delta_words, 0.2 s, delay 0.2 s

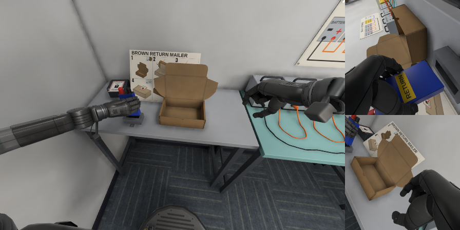R 251 287 300, -13 96 25, -45 -28 85, 20, tips 15 22 124, 15 72 125, 6 44 74, -10 40 66, -21 39 60. L -214 438 482, 10 37 92, -99 3 10, 64, tips 19 -7 125, 21 -87 125, 4 -86 125, -12 -86 122, -27 -88 109. Base. Camera 562, 0 73 68, 100 0 0

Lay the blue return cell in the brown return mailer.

R right 0t500499500i500500500m500500499r500500500l500500500 L right 35 up 21 near 5 tipnear 11 ccw 10 tipright 9 close 14t495469495i500516499m500508499r500504500l500502501 B500500500
